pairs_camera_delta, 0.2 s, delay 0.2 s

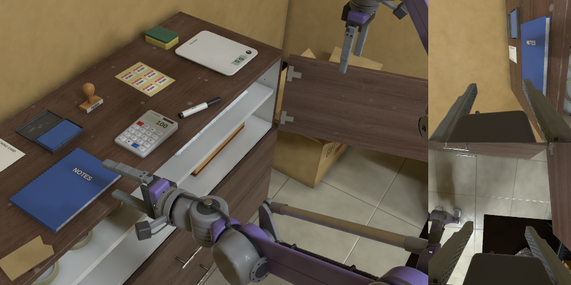R 330 -202 1204, -3 73 68, 57 -55 61, 80. L -201 75 999, -81 -27 51, 12 79 60, 70. Camera 1681, 3 -73 -68

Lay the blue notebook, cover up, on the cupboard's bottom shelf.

R: position x=-2 y=+34 z=+33 | L: position x=-2 y=+34 z=+33
